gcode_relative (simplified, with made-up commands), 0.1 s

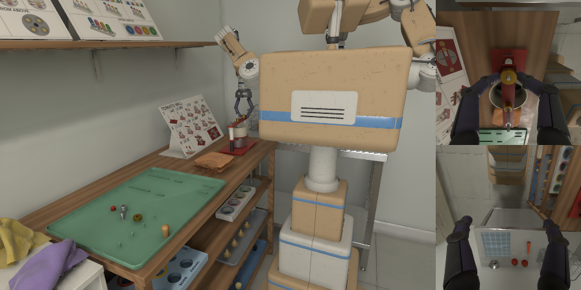R 283 15 329, 0 0 -100, 0 100 0, 126, tips 0 -74 146, 0 74 147. L 386 478 171, 0 0 -100, 4 -100 0, 26, tips 0 22 146, 0 -21 146. Base. Camera -999 -111 518, 83 46 -33, 47 -88 -5

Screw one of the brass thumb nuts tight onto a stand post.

T2 G91 G1 X-0.1 Y0.3 Z-0.2 A0.0 B0.0 C0.0 S35.0
T2 M100 (thumb) 0.0 2.9 -0.3
T2 M100 (index) 0.0 -2.7 0.1
